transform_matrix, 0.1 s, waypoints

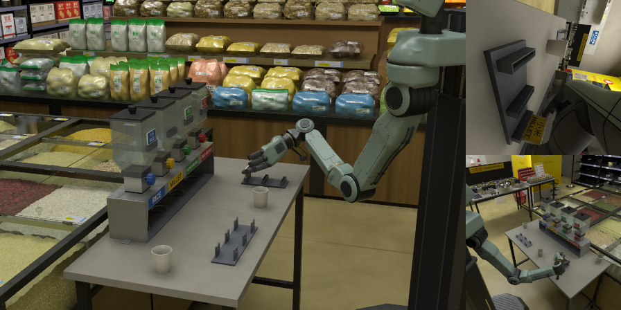R 411 -511 776, 73 -47 -50, 55 84 0, 35, tips 19 19 149, 19 93 150, 8 52 90, -13 49 79. Base. Camera 1031 1436 1512, -26 -91 -32, -96 28 -1
matrix: -0.414 0.549 0.726 0.411 0.277 0.835 -0.474 -0.511 -0.867 0.005 -0.498 0.776; gripper: 0.035; thumb: 0.019 0.019 0.149; index: 0.019 0.093 0.150; middle: 0.008 0.052 0.090; ring: -0.013 0.049 0.079
base: 0.000 0.000 0.000

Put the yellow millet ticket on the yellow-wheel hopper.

matrix: -0.416 0.550 0.724 0.412 0.270 0.835 -0.479 -0.512 -0.868 -0.004 -0.496 0.777; gripper: 0.030; thumb: 0.019 0.021 0.149; index: 0.019 0.088 0.150; ring: -0.013 0.049 0.078
